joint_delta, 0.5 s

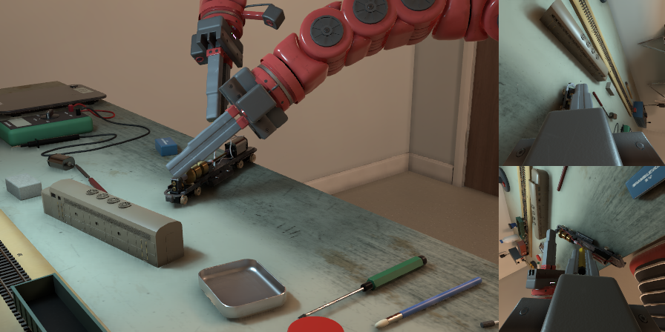R joints 10 4 29 21 96 -27 41, 545 -270 927, 43 52 -74, -68 -35 -64, 10. L joints -25 9 -11 15 -50 -12 108, 655 -185 899, 79 -23 -57, 43 -45 78, 0. Torso joints 826. Camera 991 447 1140, -54 -78 -32, -82 58 -3

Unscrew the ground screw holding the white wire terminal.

R500500500500500500500491 L501500500499502500498500
